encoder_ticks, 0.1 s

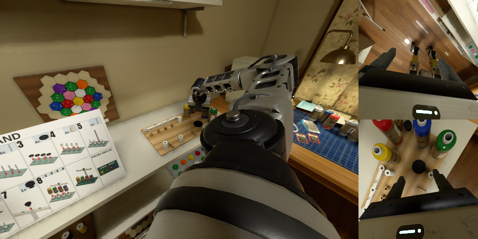R joints 67 107 -92 87 -109 55 72, 240 -721 125, 7 -44 -90, -98 -18 0, 72. L joints 134 42 -115 122 120 -80 69, 339 148 309, 0 0 -100, 0 -100 0, 110. Torso joints 467. Base. Head -66 35. Camera 76 -80 537, 33 -74 -58, -91 -41 0
2807,3266,996,3038,808,2668,2864,72,3573,2530,738,3432,3419,1134,2838,110,467,0,0,2048,1299,2452

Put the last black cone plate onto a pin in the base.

2792,3224,935,2941,885,2547,2725,72,3573,2529,738,3432,3419,1134,2838,110,467,0,0,2048,1301,2451
